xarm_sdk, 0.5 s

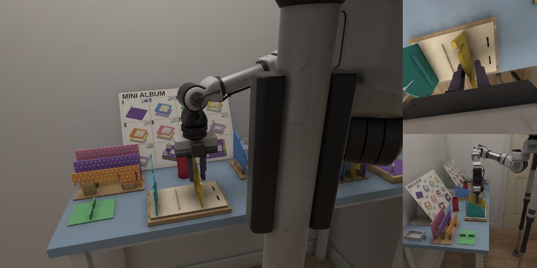R 510 249 85, 0 0 -100, 15 -99 0, 22. Base. Camera -127 257 443, 94 -4 -34, -6 -100 -5
arm.set_servo_cartesian([509.7, 249.2, 85.3, -180.0, -0.2, 8.5])
arm.set_gripper_position(168)
base.move(0.0, 0.0, 0.0)

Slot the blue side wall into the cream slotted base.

arm.set_servo_cartesian([509.5, 249.3, 109.3, -180.0, -0.3, 8.5])
arm.set_gripper_position(167)
